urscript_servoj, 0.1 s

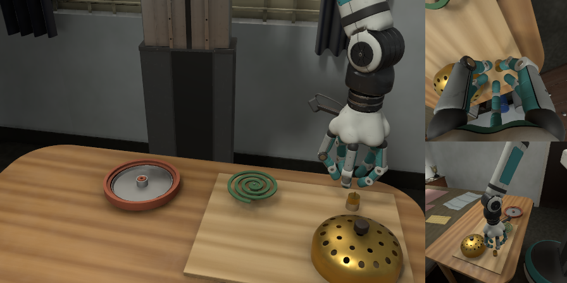R joints -44 69 79 0 32 -43, 482 413 90, 0 -1 -100, 4 100 -1, 34, tips 0 -25 146, 24 -8 147, 14 20 147, -15 20 147, -24 -8 146. Torso joints 870. Camera 1182 229 570, -85 -10 -51, -12 99 -1
servoj([-0.7732, 1.2050, 1.3843, -0.0041, 0.5547, -0.7585])
rq_move(200)
set_thumb([0.000, -0.025, 0.146])
set_index([0.024, -0.008, 0.147])
set_middle([0.014, 0.020, 0.147])
set_ring([-0.015, 0.020, 0.147])
set_little([-0.024, -0.008, 0.146])
set_torso([0.870])

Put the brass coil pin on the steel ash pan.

servoj([-0.7897, 1.2602, 1.3095, 0.0024, 0.5682, -0.7469])
set_thumb([0.000, -0.024, 0.146])
set_index([0.024, -0.008, 0.146])
set_ring([-0.015, 0.021, 0.147])
